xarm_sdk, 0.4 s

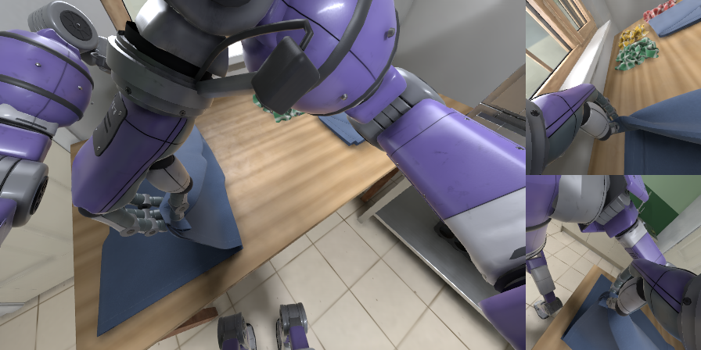R 280 86 1015, 0 -1 -100, -41 91 -1, 1, tips 16 42 122, 20 59 125, 4 58 125, -12 55 122. L 690 200 914, 0 0 -100, -75 66 0, 2, tips 15 -43 122, 21 -59 125, 4 -60 126, -13 -53 122. Base. Head -9 54. Camera 182 -11 1214, 58 -9 -81, -15 -99 0
right.set_servo_cartesian([280.1, 86.1, 1014.6, -179.7, -0.1, -155.9])
right.set_gripper_position(12)
right.move_thumb(15.9, 42.2, 122.2)
right.move_index(20.4, 59.0, 124.8)
right.move_middle(4.0, 58.1, 124.6)
right.move_ring(-12.4, 54.8, 122.2)
left.set_servo_cartesian([690.5, 200.2, 914.0, -179.8, 0.1, -131.2])
left.set_gripper_position(14)
left.move_thumb(15.0, -43.1, 122.1)
left.move_index(21.3, -59.5, 125.2)
left.move_middle(3.6, -59.8, 125.8)
left.move_ring(-12.6, -53.5, 121.7)
base.move(0.0, 0.0, 0.0)
head.move(-8.5, 54.4)

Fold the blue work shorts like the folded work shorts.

right.set_servo_cartesian([252.5, 149.7, 963.9, -182.3, -0.1, -156.1])
right.set_gripper_position(0)
right.move_thumb(18.0, 63.9, 111.9)
right.move_index(20.2, 44.8, 119.4)
right.move_middle(4.5, 50.5, 121.3)
right.move_ring(-12.3, 55.3, 121.9)
left.set_servo_cartesian([679.5, 228.6, 895.5, -182.3, 0.2, -136.2])
left.set_gripper_position(0)
left.move_thumb(18.2, -65.3, 111.0)
left.move_index(20.1, -42.7, 118.3)
left.move_middle(4.3, -49.7, 121.3)
left.move_ring(-12.6, -53.4, 121.7)
base.move(-0.2, 0.1, 0.0)
head.move(-8.6, 54.3)
